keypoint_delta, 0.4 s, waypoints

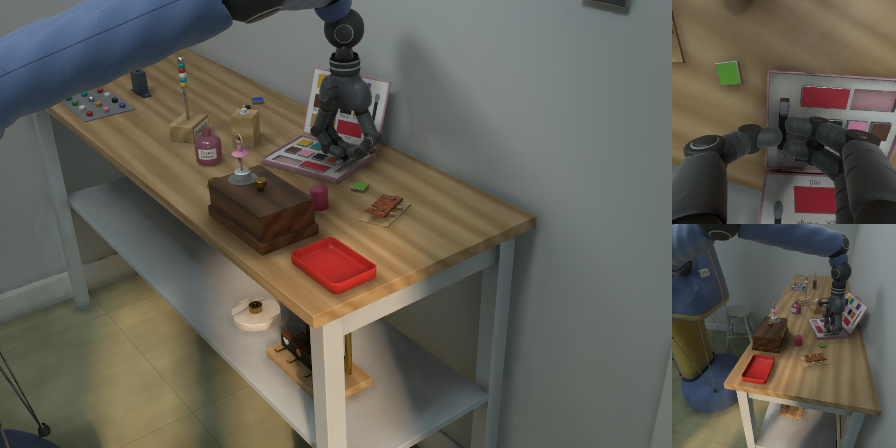R 2 685 1517, 0 100 1, -83 -1 56, 2, tips 0 -14 159, 15 10 160, -15 11 160. Base. Camera 717, -1 49 87, 100 3 0

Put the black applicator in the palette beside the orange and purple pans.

R500511498496500503504500498t500505497i500497498m500496498 B500500500
